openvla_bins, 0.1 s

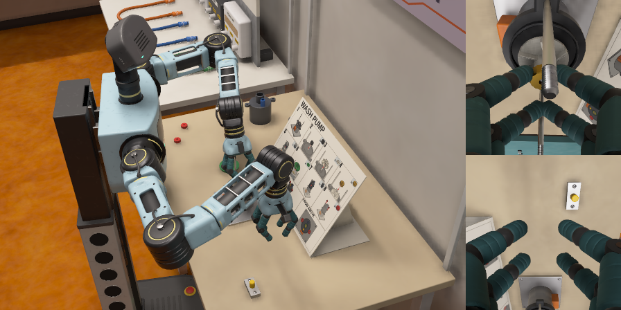R 107 191 1473, 4 78 62, -95 22 -21, 27, tips 19 -22 131, 19 21 131, -19 21 131, -19 -21 131. L 27 66 1760, 15 93 34, 94 -24 25, 15, tips 20 16 129, 19 -16 130, -19 -5 126, -19 5 126. Base. Camera 1277, -4 -78 -62

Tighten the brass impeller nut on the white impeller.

128 128 128 128 128 128 63 128 128 128 128 128 128 128 128 128 128 128 128 127 128 128 129 134 133 0 128 128 128 128 128 128 128 128 128 128 128 128 128 128 128
